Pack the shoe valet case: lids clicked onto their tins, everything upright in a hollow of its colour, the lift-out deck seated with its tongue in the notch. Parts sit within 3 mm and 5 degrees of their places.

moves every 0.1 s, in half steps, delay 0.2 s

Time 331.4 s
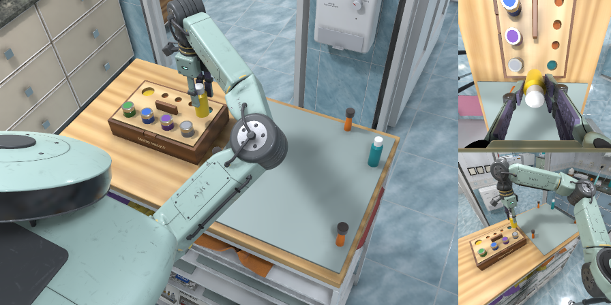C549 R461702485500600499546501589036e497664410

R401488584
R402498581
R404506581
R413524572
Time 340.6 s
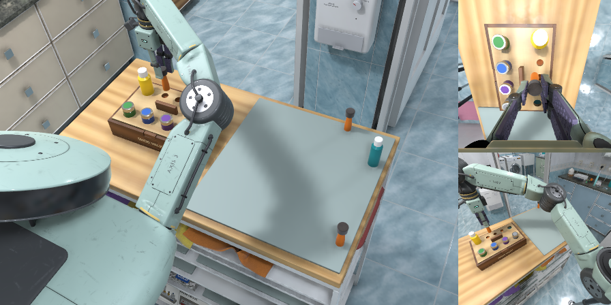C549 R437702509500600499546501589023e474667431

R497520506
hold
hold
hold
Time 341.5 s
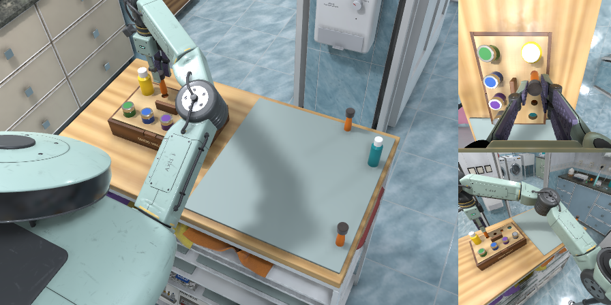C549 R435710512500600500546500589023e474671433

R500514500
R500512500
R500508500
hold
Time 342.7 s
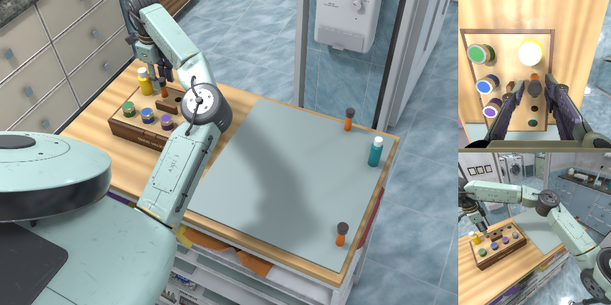C549 R435715512500600500546500589038e476672433

hold
R500480500
R504460498
R518446480
R538448458
R565466430
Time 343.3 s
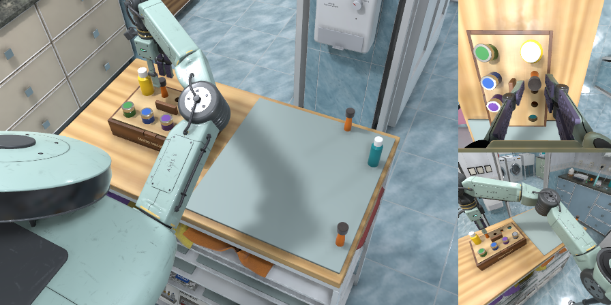C549 R436708510500600500546500589038e476669432

R585490412
R594504403
R594508401
R592510401
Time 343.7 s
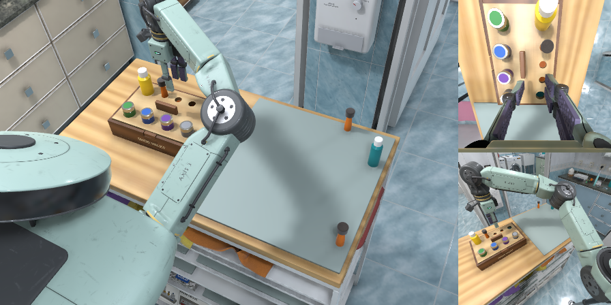C549 R453704493500600501546499589038e493665415

R592510401
R592510401
R592510401e550510388
R593510399
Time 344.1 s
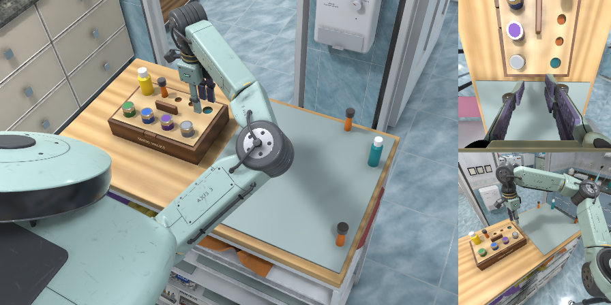C549 R472706472500600501546499589038e509667392

R592508401
R592510403
R596510401
R595510399
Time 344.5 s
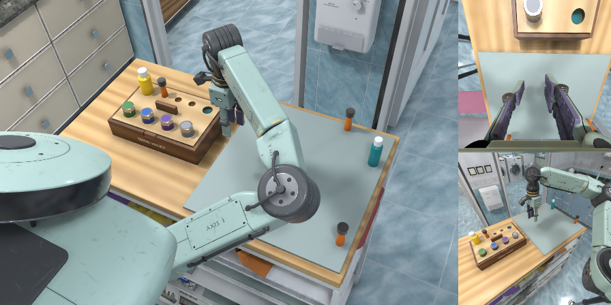C549 R491708451500600501546499589038e517671368

R593510399e502526391
R592510401e486504391
R594510401e478500398
R592510403e471496403
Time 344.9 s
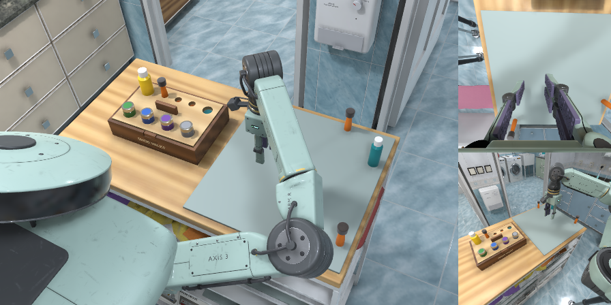C549 R511710430500600501546499589038e517676344

R594512401e468498411
R592512401e471510423
R588514406e471506435
R583516412e467494443
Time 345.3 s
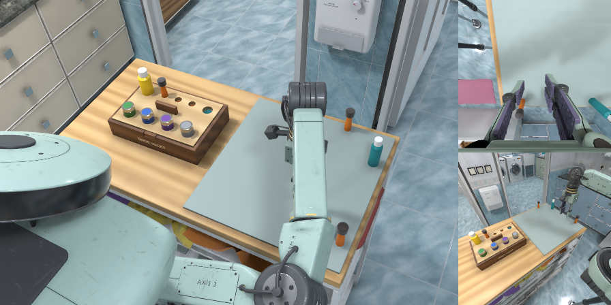C549 R531712409500600501546500589038e511677324

R575516419e475500457
R554518444
R531516468
R513510489
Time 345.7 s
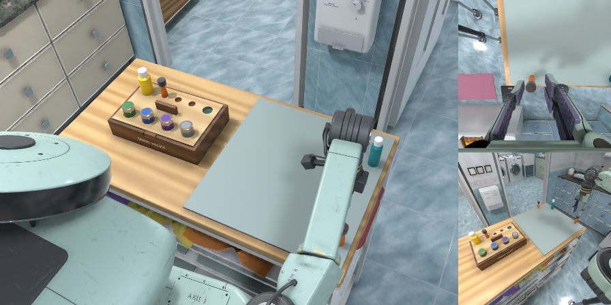C549 R546716392499600501546500589038e506678315

hold
R500500500
hold
R500502500
R498518500
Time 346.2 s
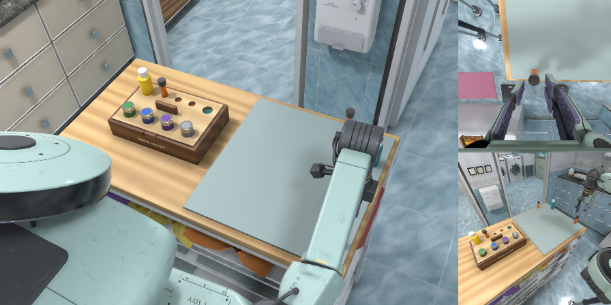C549 R548717391500600500546500589038e506679314

R498536500
R500540500
R500534500
R500526500
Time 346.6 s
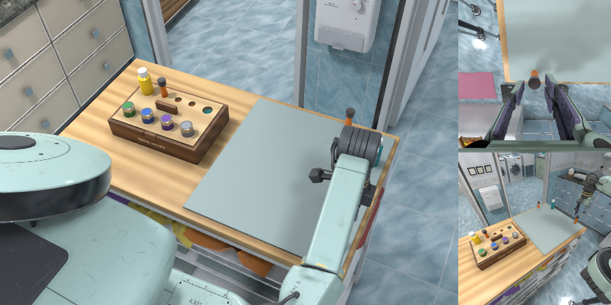C549 R547723391500600500546500589038e506682313

R500516500
R500508500
hold
hold
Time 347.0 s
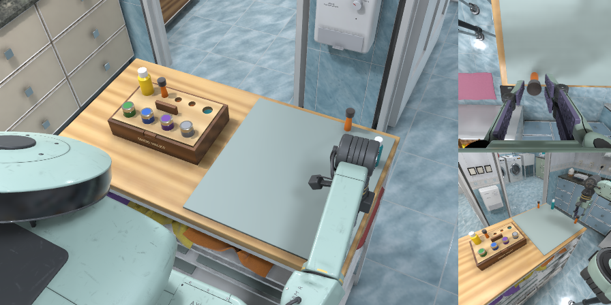C549 R547727391500600500546500589038e506684312

hold
R500500500500500500462
hold
hold
hold
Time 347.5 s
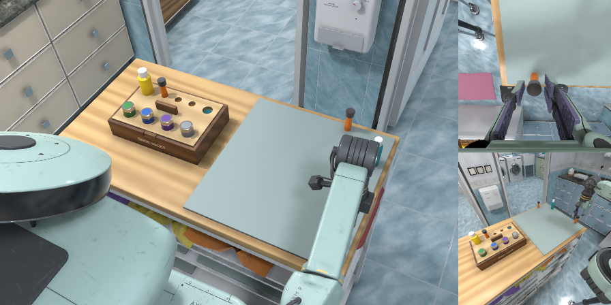C549 R547727391500600500546500589031e506684312

hold
hold
hold
hold
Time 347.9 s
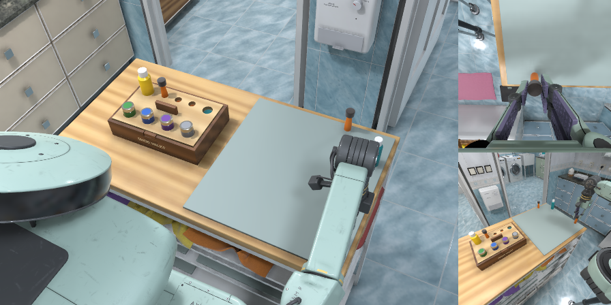C549 R547727391500600500546500589023e506684312

R493486509
R482472520
R459464547
R436462574
R423468587
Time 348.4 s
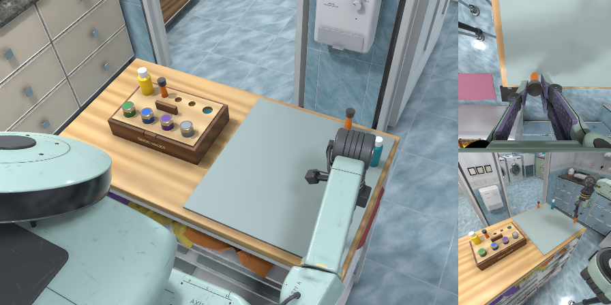C549 R543722396500600500546500589023e507681315

R418474592
R414478594
R412480598e515462577
R414484598e511462581
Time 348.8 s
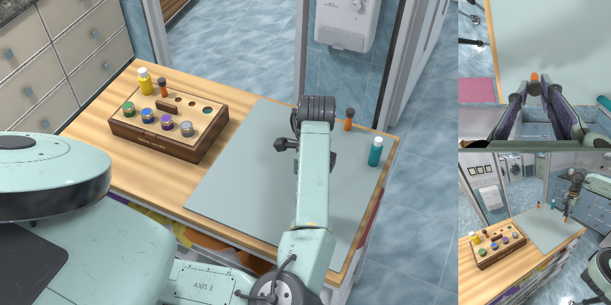C549 R526716415500600500546500589023e511674328

R414486598e514474589
R414486598e523500600
R416488596e516500605
R414488598e502488608
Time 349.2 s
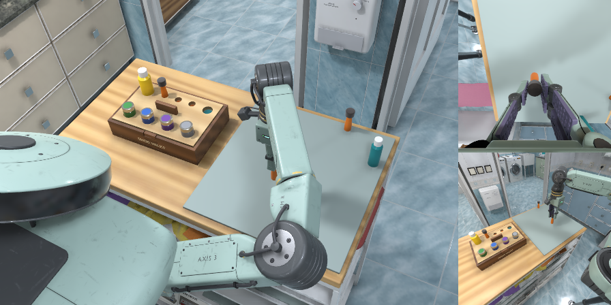C549 R507712436500600499546500589023e514668348

R414486596e501502615
R414486596e495506617
R414490598
R412488598
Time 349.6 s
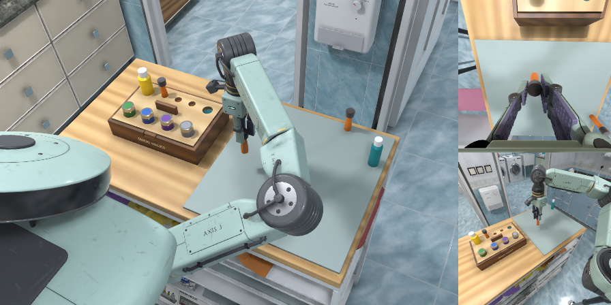C549 R489710457500600499546501589023e515668372

R412486598e461500615
R414488598e457516620
R416490596
R414492598
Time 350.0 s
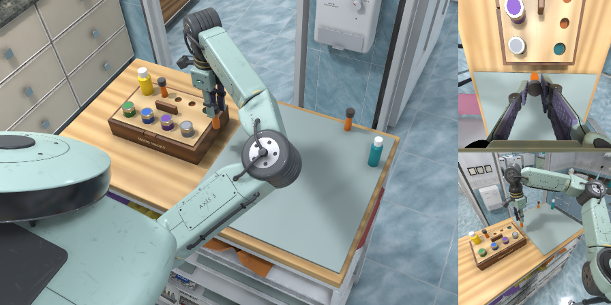C549 R471707478500600499546501589023e506668398

R414492598
R423496589
R432500578
R454506555
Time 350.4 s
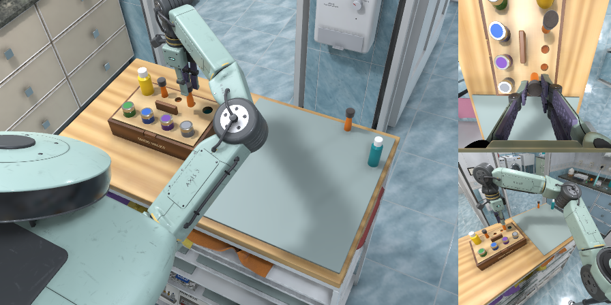C549 R452705498500600499546501589023e490668420

R474508533
R492506515
hold
hold
